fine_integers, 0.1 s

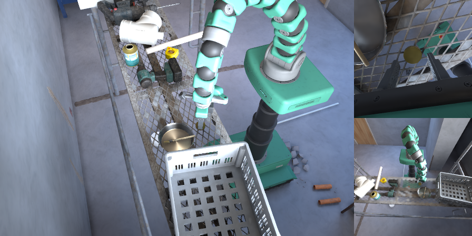R 475 129 45, 0 0 -100, -44 -90 0, 58. Camera 786 790 1055, -17 -56 -81, -95 32 -2
47476,12937,4474,30591,-7005,10,5767

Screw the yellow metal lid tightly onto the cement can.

47484,13024,2344,30582,-7008,3,5767
